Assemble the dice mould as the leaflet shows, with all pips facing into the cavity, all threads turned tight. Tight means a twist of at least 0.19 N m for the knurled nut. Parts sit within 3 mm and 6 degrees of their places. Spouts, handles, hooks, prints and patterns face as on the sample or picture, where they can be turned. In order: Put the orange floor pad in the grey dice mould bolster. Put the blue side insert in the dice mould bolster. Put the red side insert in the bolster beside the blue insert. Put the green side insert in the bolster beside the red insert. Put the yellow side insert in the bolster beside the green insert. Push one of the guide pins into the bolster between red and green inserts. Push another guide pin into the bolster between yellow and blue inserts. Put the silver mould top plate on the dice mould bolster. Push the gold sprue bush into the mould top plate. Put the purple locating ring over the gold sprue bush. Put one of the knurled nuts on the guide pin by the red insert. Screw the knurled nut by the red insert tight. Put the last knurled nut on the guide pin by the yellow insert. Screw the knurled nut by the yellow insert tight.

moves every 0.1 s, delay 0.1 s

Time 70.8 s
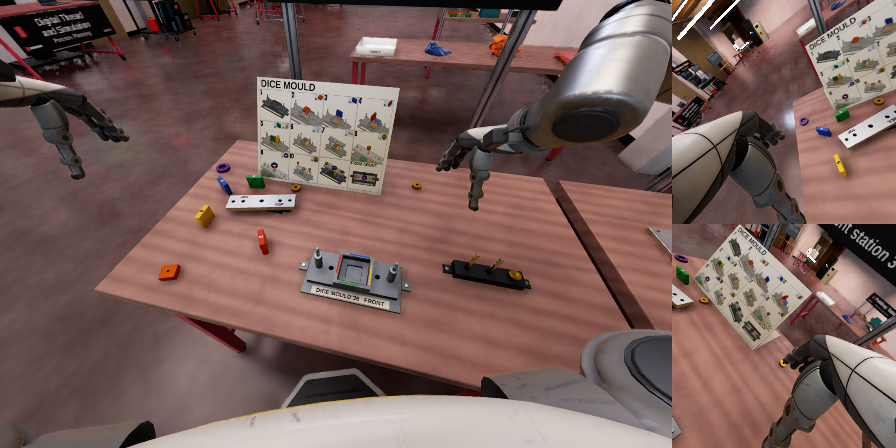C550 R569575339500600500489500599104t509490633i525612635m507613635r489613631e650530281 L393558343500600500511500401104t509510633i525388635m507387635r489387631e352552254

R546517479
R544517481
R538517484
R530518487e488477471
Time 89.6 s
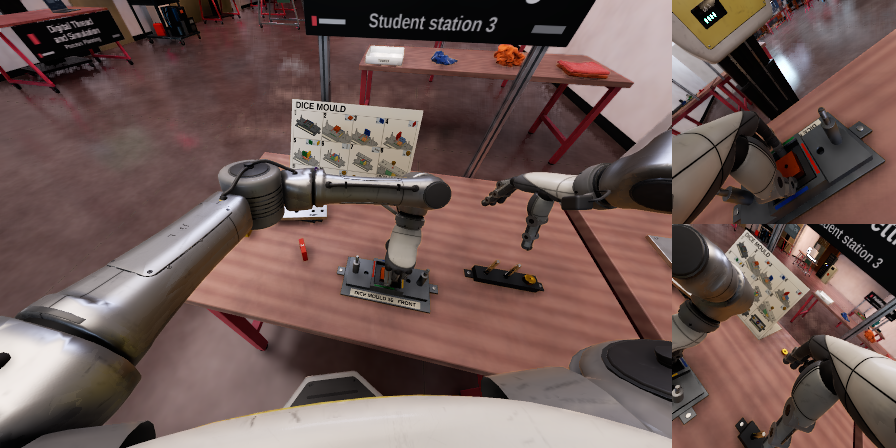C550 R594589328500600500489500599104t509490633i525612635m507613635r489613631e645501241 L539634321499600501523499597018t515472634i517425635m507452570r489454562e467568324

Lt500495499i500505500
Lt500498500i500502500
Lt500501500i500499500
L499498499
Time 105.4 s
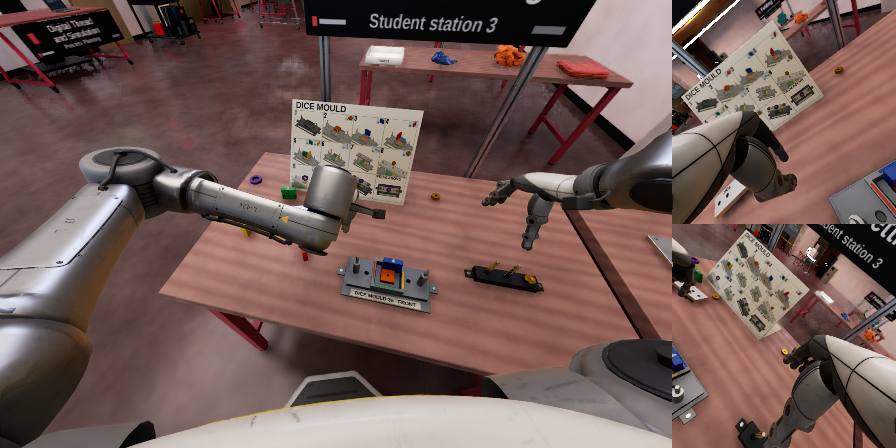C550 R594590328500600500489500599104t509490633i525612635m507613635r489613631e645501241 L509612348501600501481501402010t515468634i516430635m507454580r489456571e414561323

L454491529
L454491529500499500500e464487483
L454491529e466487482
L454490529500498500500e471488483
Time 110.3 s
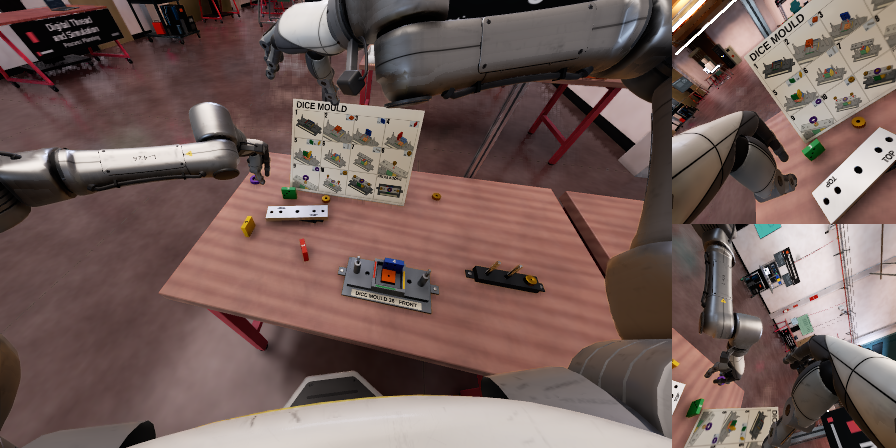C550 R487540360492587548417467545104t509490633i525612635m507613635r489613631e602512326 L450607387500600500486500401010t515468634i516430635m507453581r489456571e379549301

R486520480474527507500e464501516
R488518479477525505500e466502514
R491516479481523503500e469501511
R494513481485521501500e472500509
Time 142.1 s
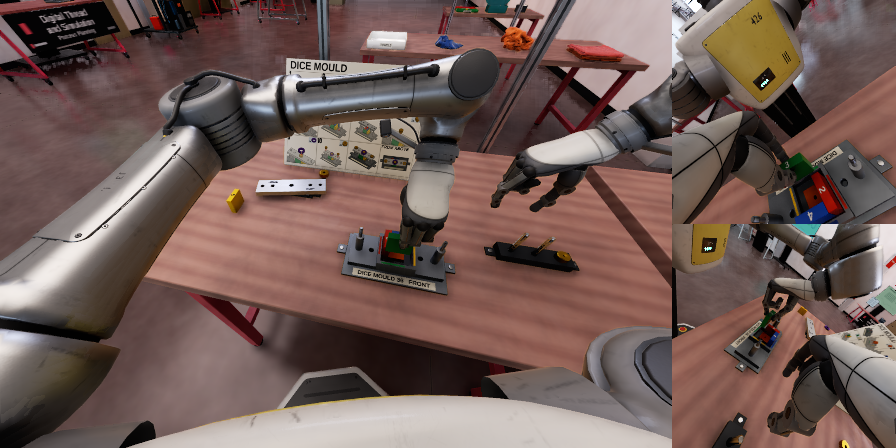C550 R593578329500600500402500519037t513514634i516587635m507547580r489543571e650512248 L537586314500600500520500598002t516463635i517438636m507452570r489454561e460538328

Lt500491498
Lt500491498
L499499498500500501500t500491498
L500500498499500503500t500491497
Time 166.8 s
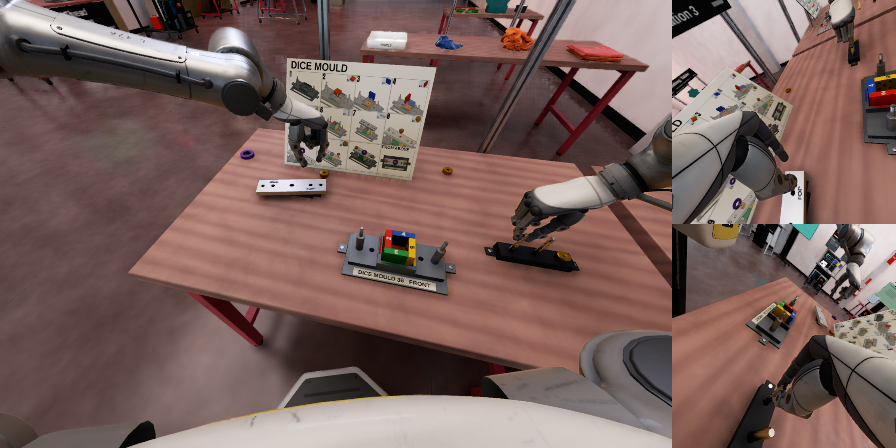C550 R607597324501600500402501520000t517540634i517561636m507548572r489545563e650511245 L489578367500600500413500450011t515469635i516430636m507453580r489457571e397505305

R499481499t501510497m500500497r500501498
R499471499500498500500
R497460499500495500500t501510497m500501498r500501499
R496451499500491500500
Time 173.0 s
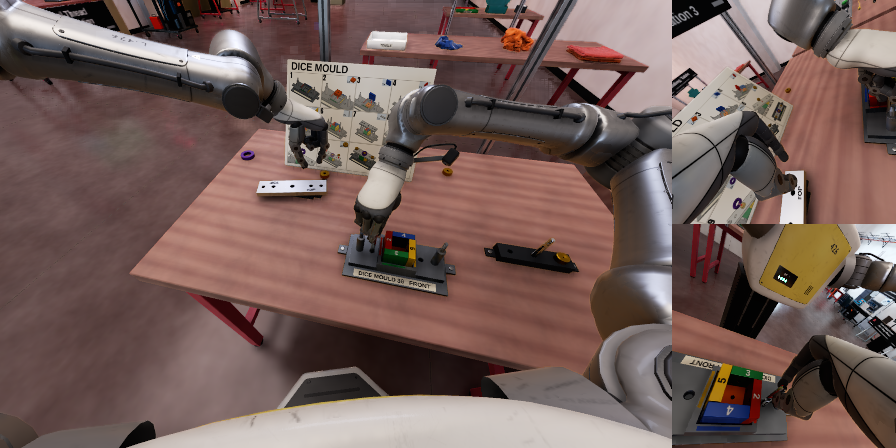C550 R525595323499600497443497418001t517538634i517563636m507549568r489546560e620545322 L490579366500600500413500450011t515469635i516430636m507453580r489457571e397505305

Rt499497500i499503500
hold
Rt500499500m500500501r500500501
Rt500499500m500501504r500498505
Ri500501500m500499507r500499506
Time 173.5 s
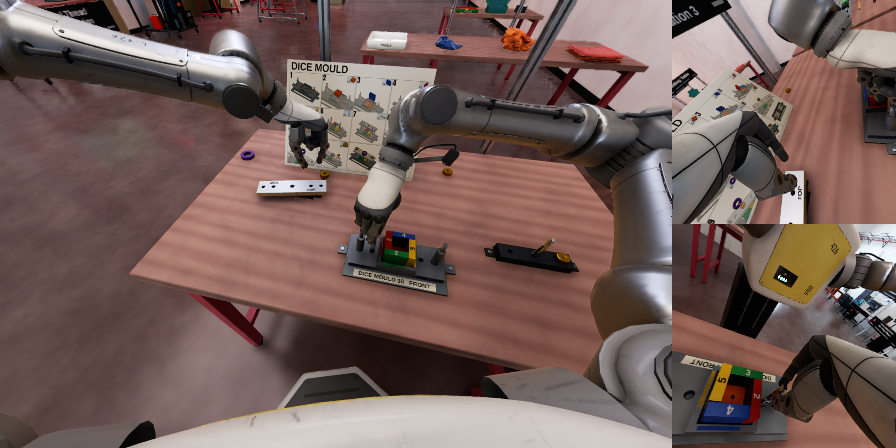C550 R525596323499600497443497418005t516536634i517566636m507549569r489546562e620546322 L490579366500600500413500450011t515469635i516430636m507453580r489457571e397505305

R500496499t500499500m500496506r500499506
R500491499t500499500m499499506r500499506
R499486498502500499500m499500505
R498484497503500498500t500501500i500498500m499501504r500499503
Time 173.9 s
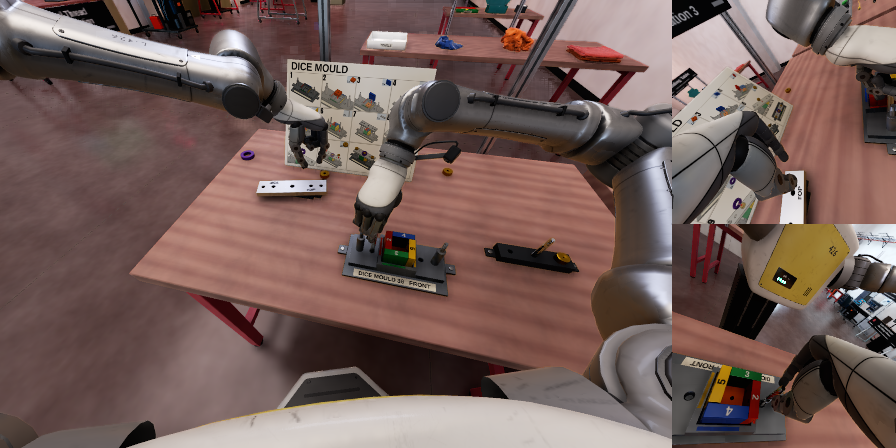C550 R525593323499600498443498418006t516535634i517567636m507547578r489544570e620544322 L490579366500600500413500450011t515469635i516430636m507453580r489457571e397505305

R498487496t500504500i500495500m500500503
R498491496i500495500
Rt501503501i501494500
Rt501503500i501494500
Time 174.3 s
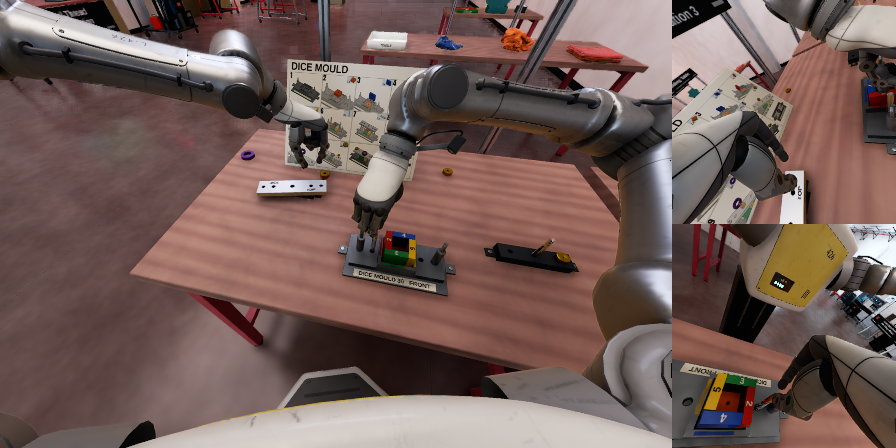C550 R525589322500600500443500418000t517538634i517562636m507547580r489543571e619541322 L490579366500600500413500450011t515469635i516430636m507453580r489457571e397505305

R499501499t501504500i501494500
R499503499t501505500
R499504499i500497499
R500505499t501504500
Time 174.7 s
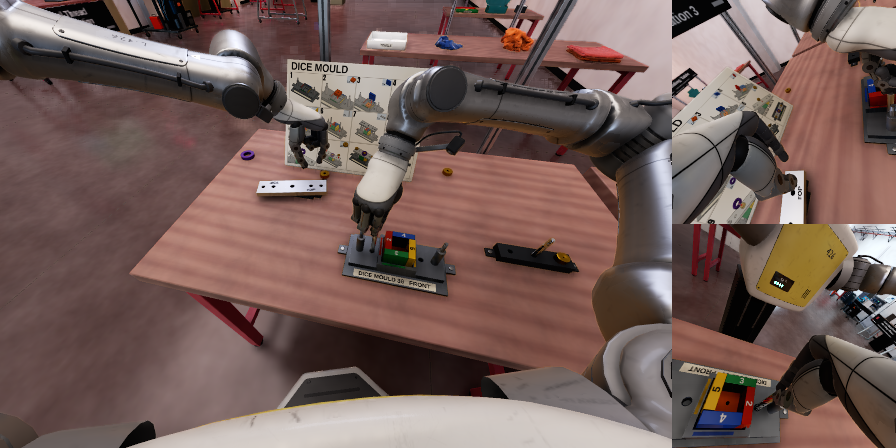C550 R525590322500600500443500418000t517543635i518557636m507547580r489543571e619542323 L490579366500600500413500450011t515469635i516430636m507453580r489457571e397505305

R500506498t500504498i501494498m500500499r500500499
R501509499t501507497i502490497m500500497r500500497
R501510500t501510496i503486495m500500496
R501511500t500506498i501491497r500500497
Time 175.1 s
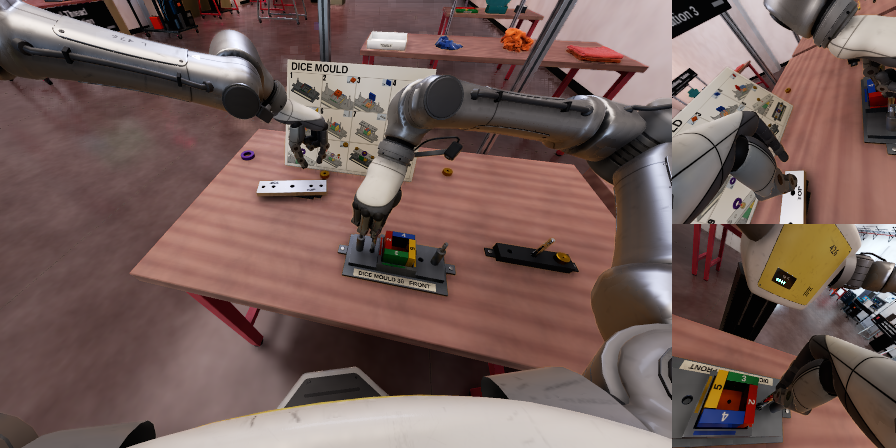C550 R525592322500600500443500418000t517544634i518556636m507547578r489543569e619543323 L490579366500600500413500450011t515469635i516430636m507453580r489457571e397505306

R501511500t500506498m500500497r500500497
R501514499t500505498m500500497
R501516500m500500497r500501498
R501517500t500505499
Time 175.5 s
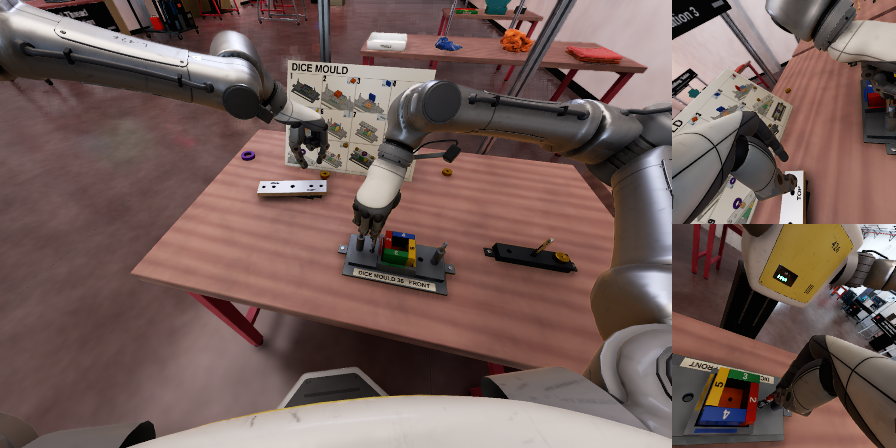C550 R525593323500600501443500418000t518544633i518556636m507547574r489543566e619545323 L490579367500600500413500450011t515469635i516430636m507453580r489457571e397506306

Rt500506499r500501499
R502517499
Re500506500
hold
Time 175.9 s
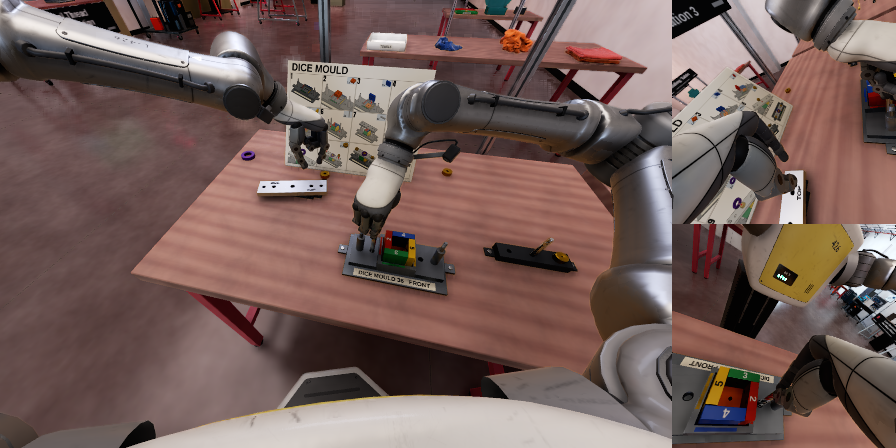C550 R525593324500600501443501418000t518544633i518557636m507547573r489545565e619543323 L490578367500600500413500450011t515469635i516430636m507453580r489457571e398506307

hold
R501513499
R501508499
R501504499
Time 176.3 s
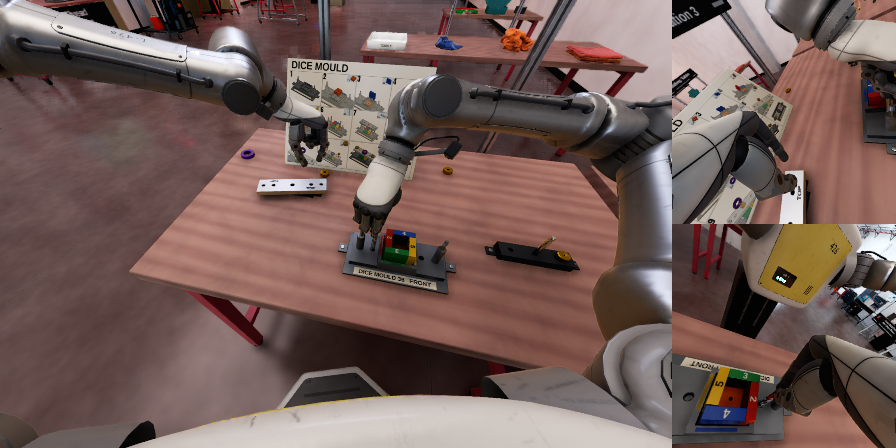C550 R525592324500600501443501418000t518544633i518556636m507547573r489545565e619542323 L490577367500600500413500450011t515469635i516430636m507453580r489457571e397505306

R501499499
R501494498
R502489498t500506498
R512483498t500502499i501497499m500500501r500500501
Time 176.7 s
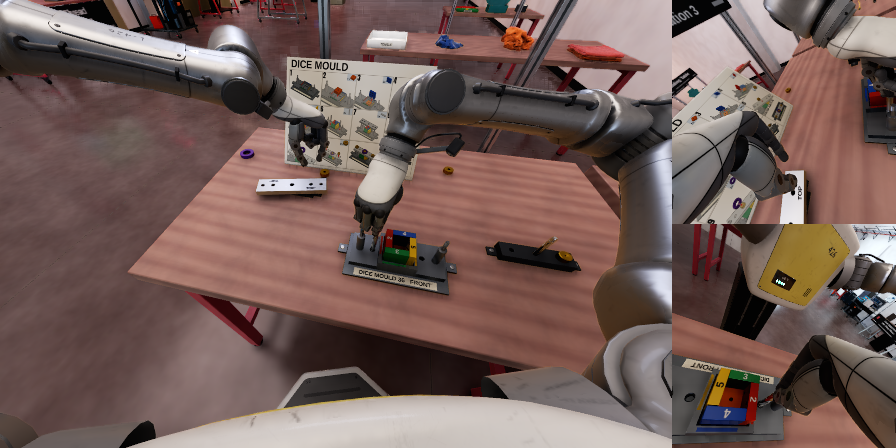C550 R525590323500600500443500418000t517543634i518555636m507547573r489545565e619541322 L490577366500600500413500450011t515469635i516430636m507453580r489457571e397505305

R525481498t499494500i499507500m500500505r500499504
R539484497t498489500i498515500m500500507r500499506
R549490497t498489500r500499505e534488466
R554495497e534489462
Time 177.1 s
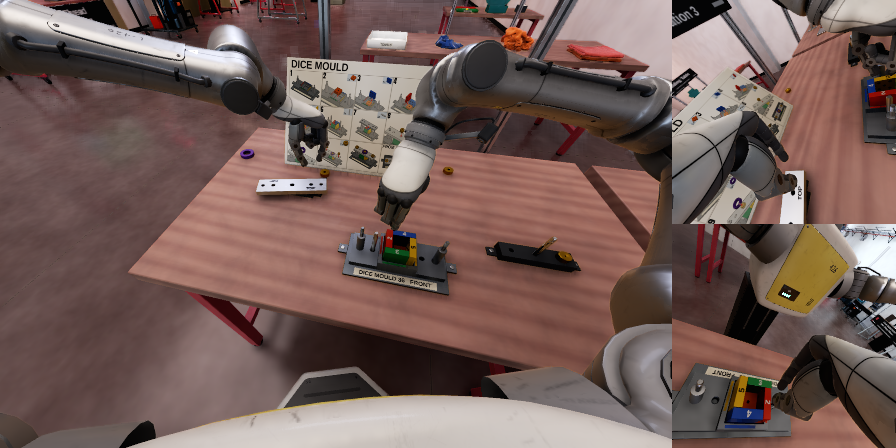C550 R540583322500600500443500418007t516534634i517567635m507547580r489543570e631536311 L490577366500600500413500450011t515469635i516430636m507453580r489457571e397505305

R556497497e532488459
R557498497
R556498498
R556498497
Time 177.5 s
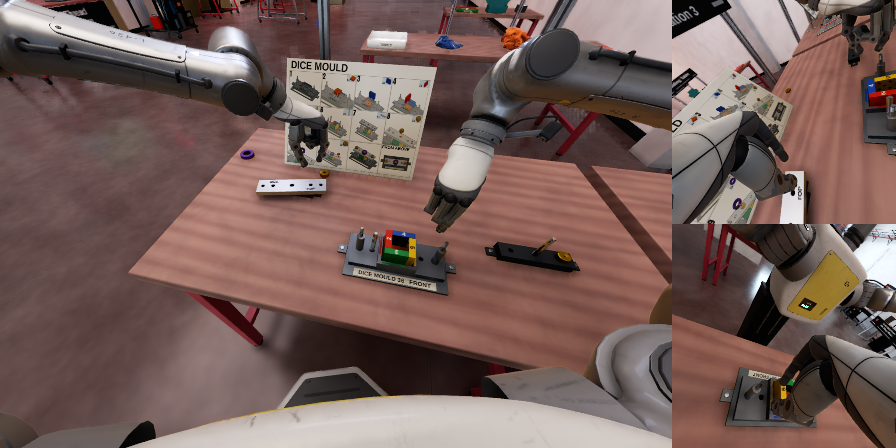C550 R561583322499600500443500418011t515531634i516570636m507547580r489543571e641532298 L489578366500600500413500450011t515469635i516430636m507453580r489457571e397505305

R557498497
R557498497
R557498498
R557498498
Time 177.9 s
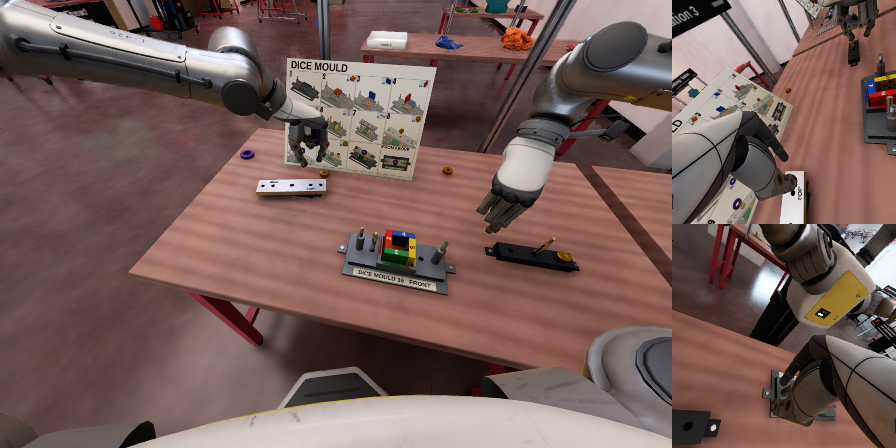C550 R584582321499600500443499418011t515531634i516570636m507547580r489543571e649527280 L489578366500600500413500450011t515469635i516430636m507453580r489457571e397505305

R556499497
R553501497
R548502497
R540504498
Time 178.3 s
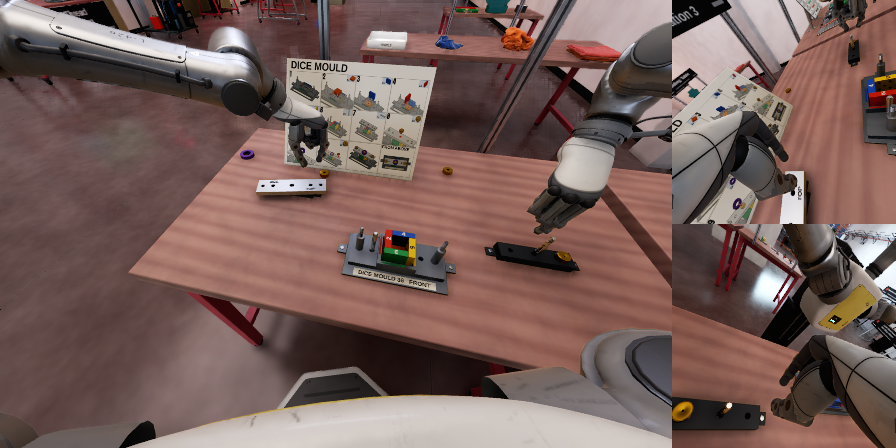C550 R609582321499600500443499418011t515531634i516570636m507547580r489543571e652521265 L489578367500600500413500450011t515469635i516430636m507453580r489457571e397505305

R531506498
R519508499
R511507499
R504505499
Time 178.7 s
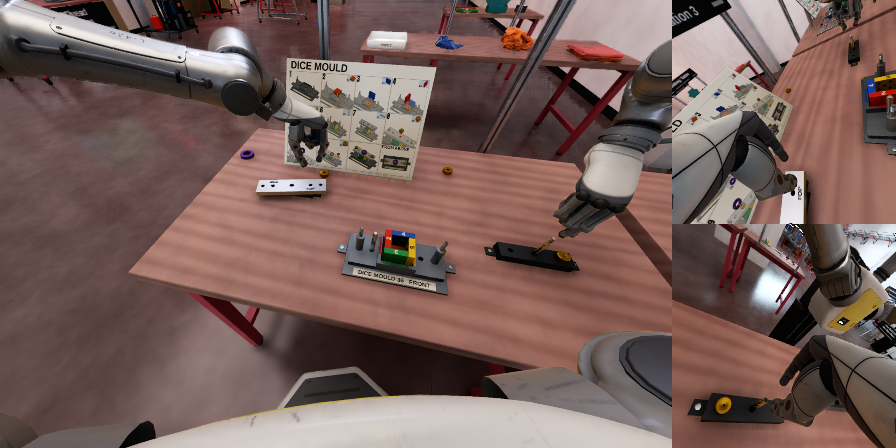C550 R618585321500600500443499418011t515531634i516570636m507547580r489543571e652520263 L489578367500600500413500450011t515469635i516430636m507453580r489457571e397505305

R501503499
hold
hold
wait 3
R499503499
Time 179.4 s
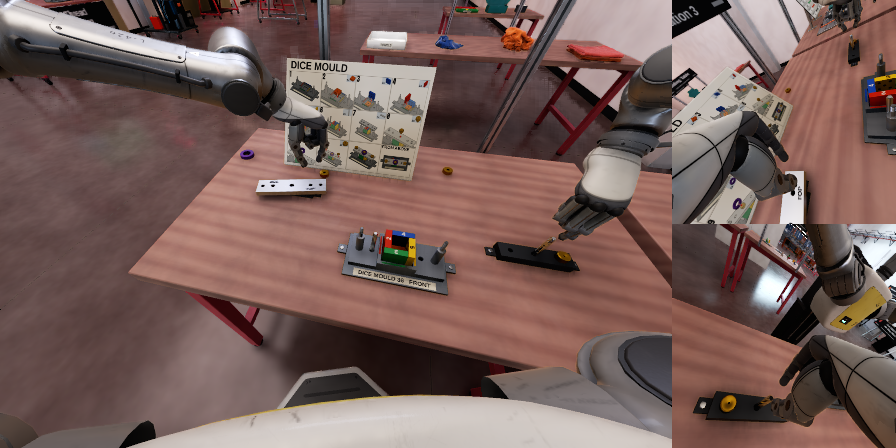C550 R619586321500600500443500418011t515531634i516570636m507547580r489543571e652520263 L489578367500600500413500450011t515469635i516430636m507453580r489457571e397505305

R500508499501499500500
R500513499
R500516498
R499516498
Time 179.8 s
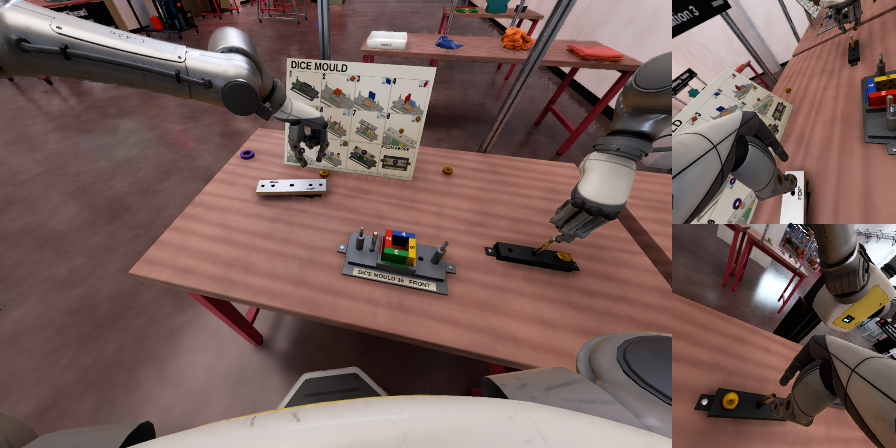C550 R620590321500600500444500417011t515531634i516570636m507547580r489543571e652521263 L489578367500600500413500450011t515469635i516430636m507453580r489457571e397505305

R499513499
R499510499
R499507499
R499503499
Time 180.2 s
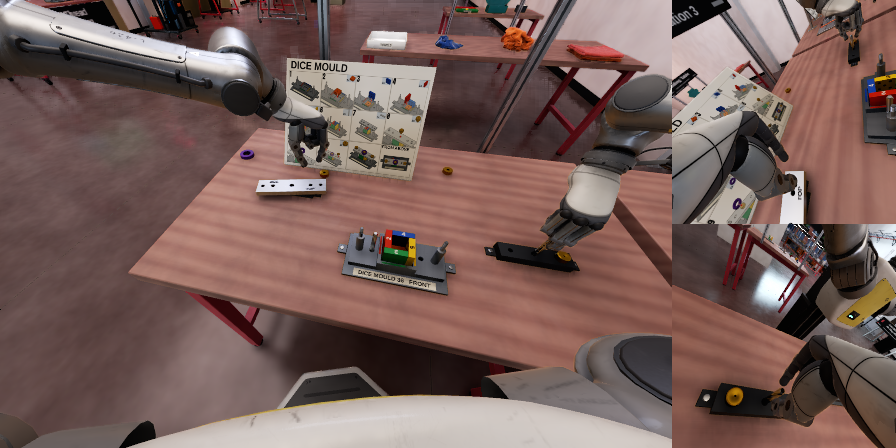C550 R620596321500600500444500417011t515531634i516570636m507547580r489543571e653523264 L489578367500600500413500450011t515469635i516430636m507453580r489457571e397505305

hold
hold
Rt500503500i500496500
Rt501504500i501495500
Ri501494500
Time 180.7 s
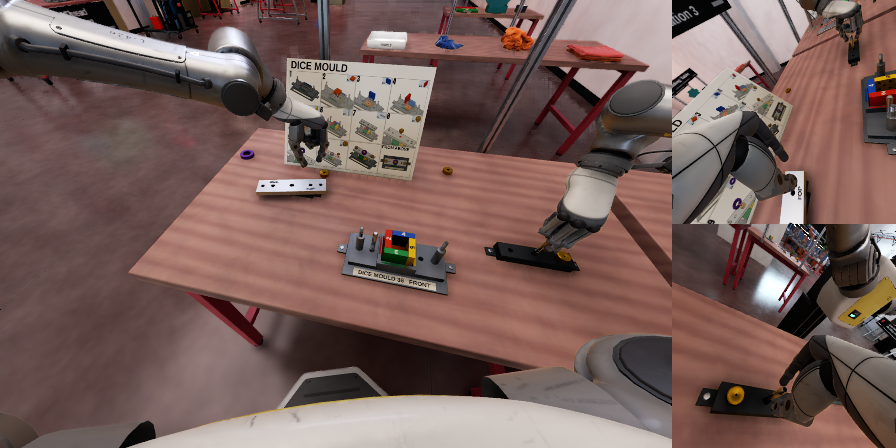C550 R620597321500600500444500417010t515531634i516569636m507547580r489543571e653523264 L489578367500600500413500450011t515469635i516430636m507453580r489457571e397505305

Rt501503500i501494500
Rt500503500i500495500
Rt500503501i500494500
Rt501503501i501494500
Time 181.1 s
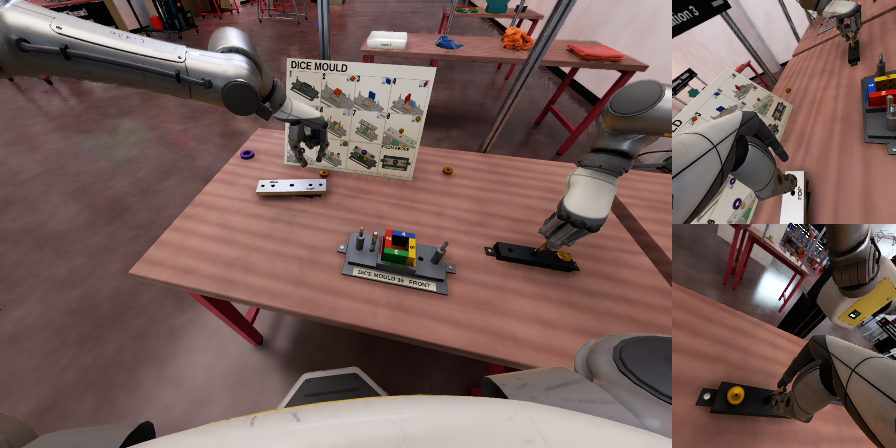C550 R620597321500600500444500417002t516536634i517561636m507547580r489543571e653523264 L489578367500600500413500450011t515469635i516430636m507453580r489457571e397505305

Rt500501500i501497499
Rt500506498i501494497m500500499r500500499
Rt501510496i501490495m500500496r500500497
Rt501512496
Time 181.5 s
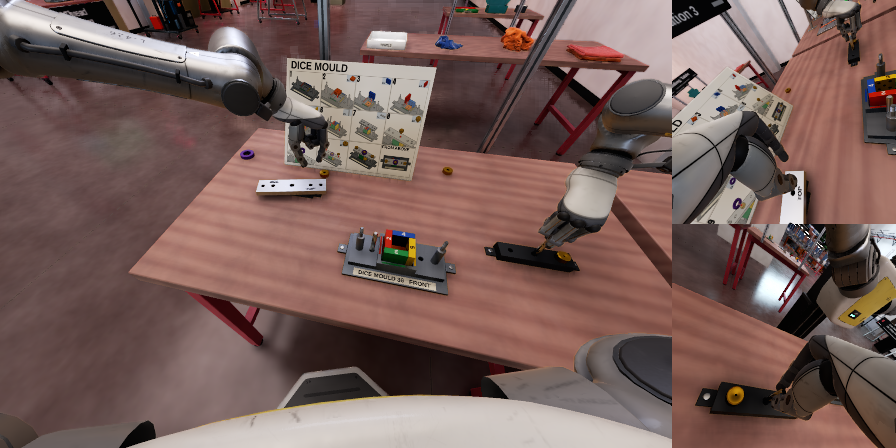C550 R620597321500600500444500417000t516536635i518558636m507547580r489543571e653523264 L489578367500600500413500450011t515469635i516430636m507453580r489457571e397505305

Rt501513496i502489496m500500497r500500497
Rt501512497m500500497r500500497
Rt501511497i502488496m500500497r500500497
Rt501511497m500500497r500500497
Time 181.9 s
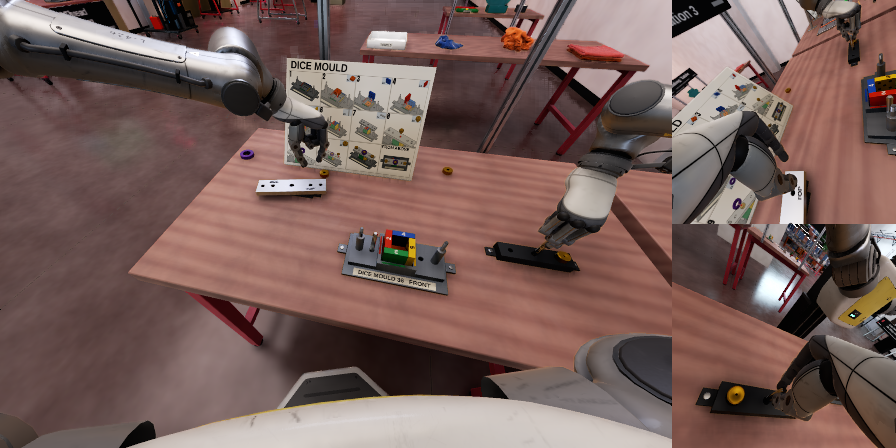C550 R620597321500600500444500417000t516538634i518559636m507547575r489543566e653523264 L489578367500600500413500450011t515469635i516430636m507453580r489457571e397505305

R499496499t501511497m500500497r500501497
R499491499
R499482499t501511496m500500497r500501497
R499472498
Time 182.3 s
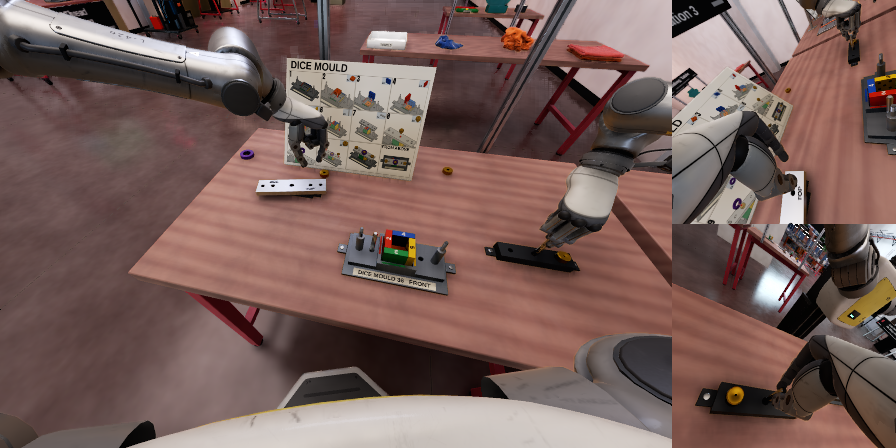C550 R620595321500600500444500417000t516538634i518559636m507547572r489544563e652522264 L489578367500600500413500450011t515469635i516430636m507453580r489457571e397505305

R497461498t501511496m500500497r500501498
R494452498
R487447497t501511497m500501498r500502499
R478448496
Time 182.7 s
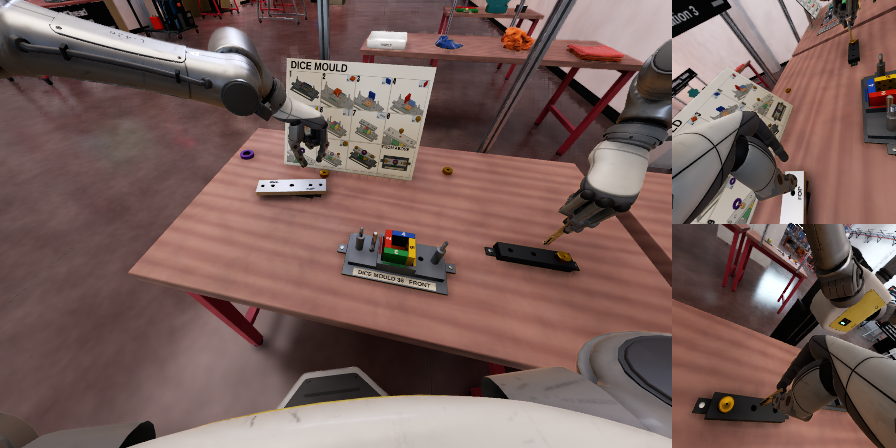C550 R619581321500600501444501417000t516538634i518559636m507548569r489545561e652519262 L489578366500600500413500450011t515469635i516430636m507453580r489457571e397505305

R467455495
R457465494
R449477493e497502520
R444489492
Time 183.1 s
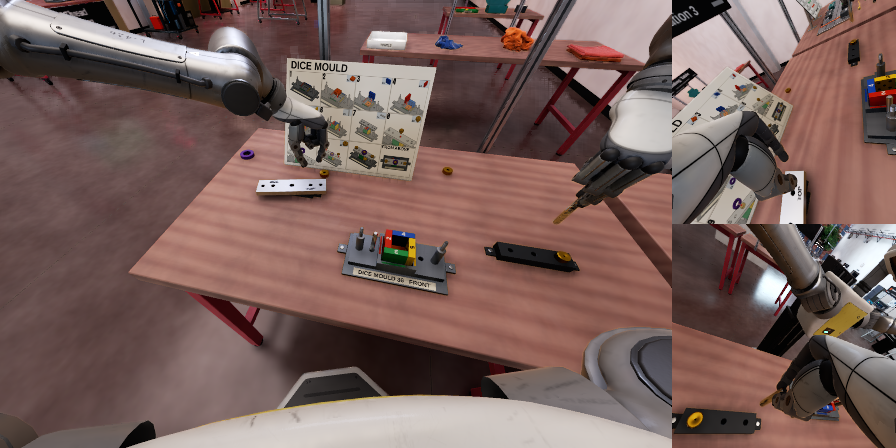C550 R604561319501600501444501417000t516538634i518559636m507549568r489547560e651518266 L489578367500600500413500450011t515469635i516430636m507453580r489457571e397505306

R441496491
R440500491
R441501491
R441503491
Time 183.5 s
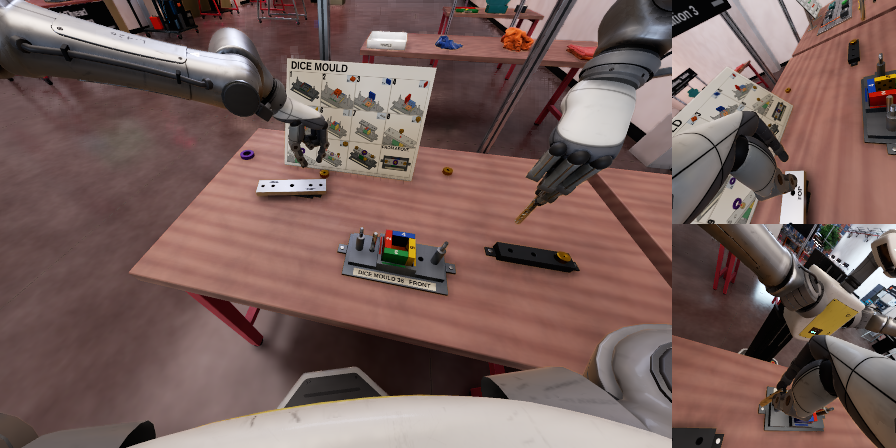C550 R580560315501600501444501417000t516538634i518559636m507549568r489547560e648521279 L489578367500600500413500450011t515469635i516430636m507453580r489457571e397505305

R443511492e485509540
R447522492
R458533494
R470541495
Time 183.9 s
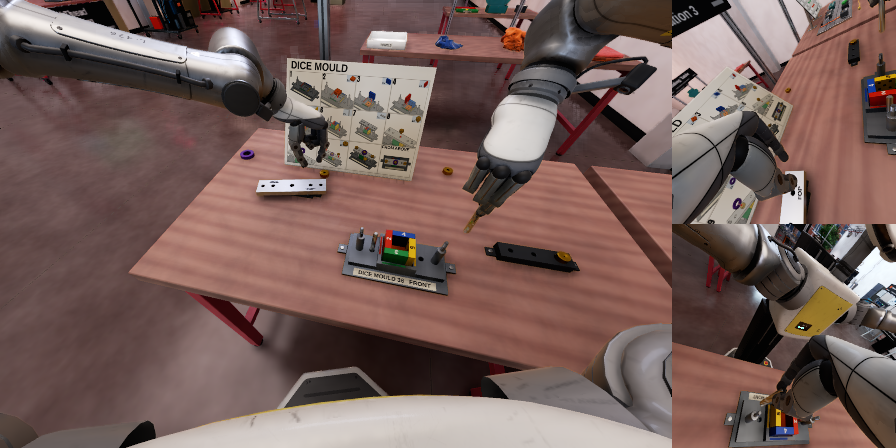C550 R561564313501600501444501417000t516538634i518559636m507549568r489547560e643524291 L489578366500600500413500450011t515469635i516430636m507453580r489457571e397505305

R481541496
R490535497
R495526498
R497518498
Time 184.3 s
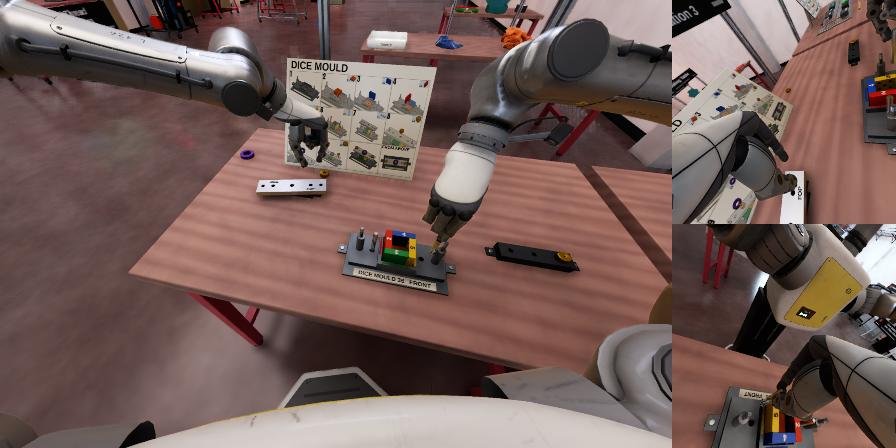C550 R552582312501600500444500417000t516538634i518559636m507549568r489547560e641533298 L489578366500600500413500450011t515469635i516430636m507453580r489457571e397505305

R498511498501500500500
R499505499
R499502499
hold
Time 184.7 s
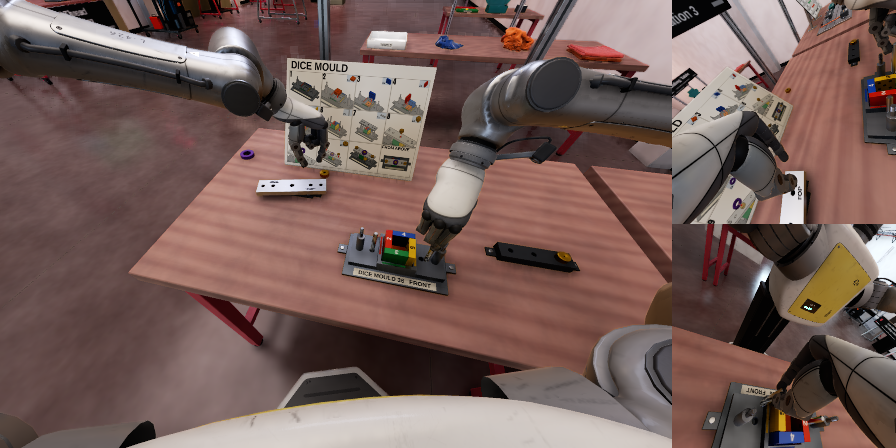C550 R552586311501600501444501417000t516538634i518559636m507549568r489547560e641534299 L489578366500600500413500450011t515469635i516430636m507453580r489457571e397505305

hold
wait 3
R501501504e500500501
R502504509500500501500e498502503
R502505512499501501500
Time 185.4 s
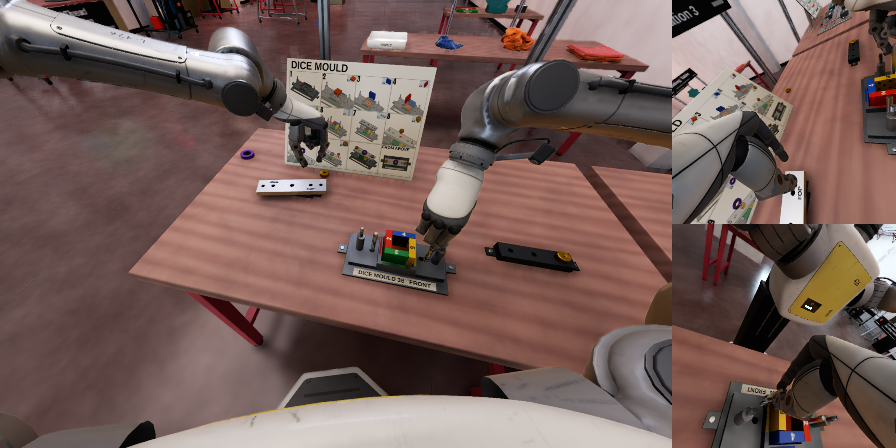C550 R552587312500600501444501417000t516538634i518559636m507549568r489547560e641534299 L489578366500600500413500450011t515469635i516430636m507453580r489457571e397505305

R501506511499501501500
R500507507
R500509501
R499508499
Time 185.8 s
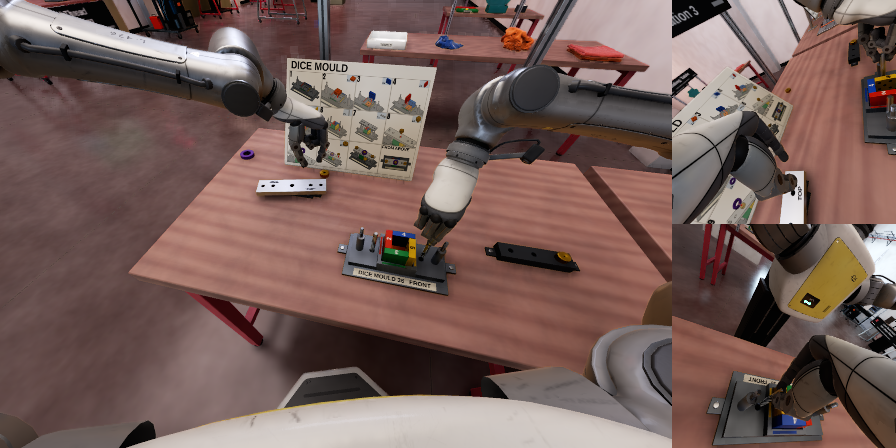C550 R553590317499600499443499418000t516538634i518559636m507549568r489547560e640537300 L489578366500600500413500450011t515469635i516430636m507453580r489457571e397505305

R499506498
R499503499
R499502499
R499502499
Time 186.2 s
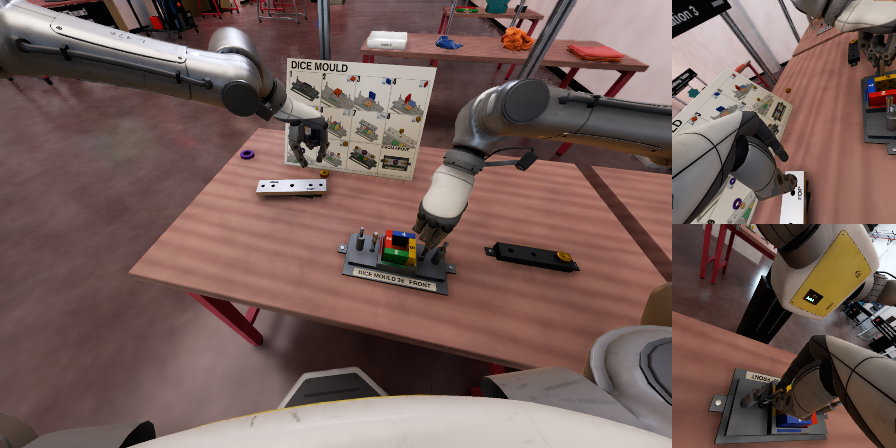C550 R553593317499600500443499418000t516538634i518559636m507549568r489547560e640538300 L489578366500600500413500450011t515469635i516430636m507453580r489457571e397505305

hold
R499500499
hold
hold
hold
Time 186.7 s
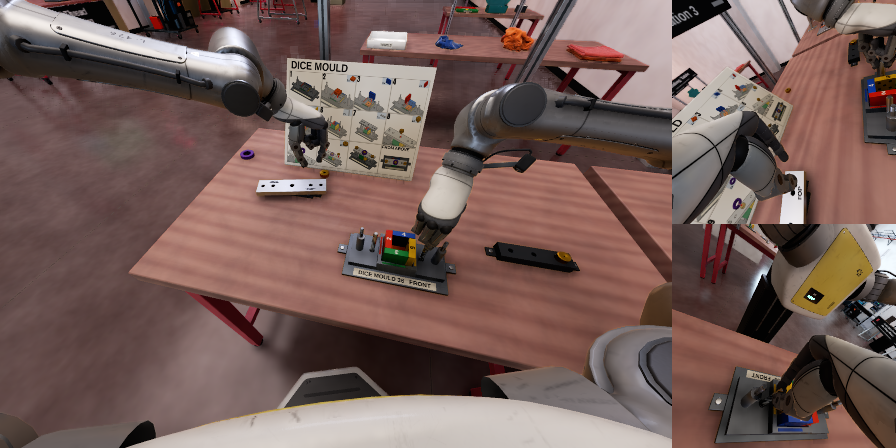C550 R553594317499600500443499418000t516538634i518559636m507549568r489547560e640539300 L489578366500600500413500450011t515469635i516430636m507453580r489457571e397505305

R499500498t502513496i502488496
R499501498t501510497i501491497
Rt500503499i500497499
Rt500499500i500500499
Rt500499500
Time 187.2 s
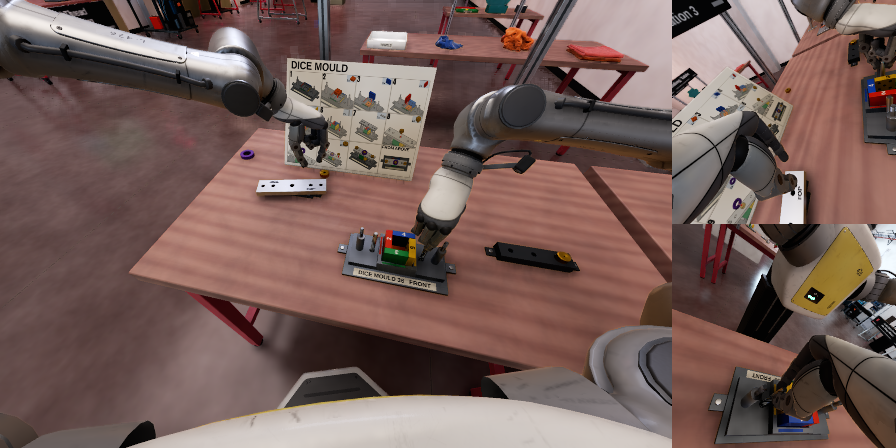C550 R553594317499600500443499418000t516538634i517559636m507549568r489547560e640539300 L489578366500600500413500450011t515469635i516430636m507453580r489457571e397505305

R500500499t500499500i500501500
Rt500499500
Rt500497500i500503500
R499499499t499496500i499504500
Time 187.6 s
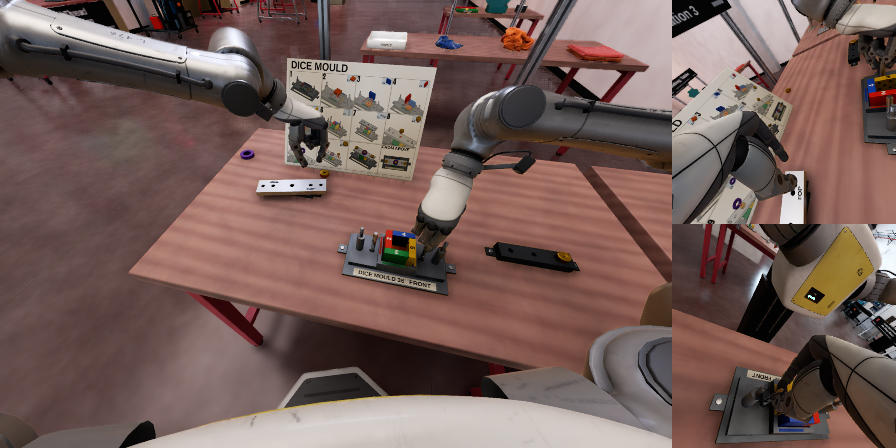C550 R553594317499600500443499418004t516535634i517561636m507549568r489547560e641539300 L489578366500600500413500450011t515469635i516430636m507453580r489457571e397505305

Rt499497500m500500501
Rt500499500i499504500m500500502r500498505
Rt500502500m500499507r500497507
R499496499m500499505r500498508
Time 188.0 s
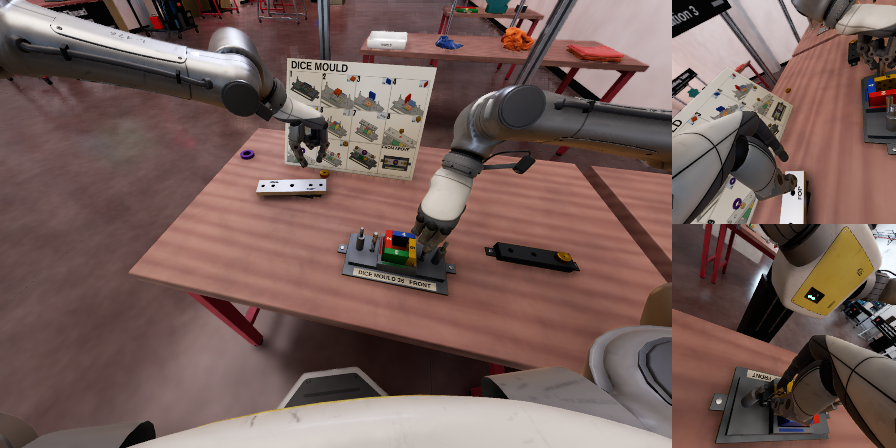C550 R553594317499600500443499418008t516533634i517566636m507548571r489545564e641539300 L489578366500600500413500450011t515469635i516430636m507453580r489457571e397505305

R499492499m500499507r500499506
R499487499m500500506
R498484498501500499500t500502500i500498500m500500506r500500503
R498487498t501505500i501495500
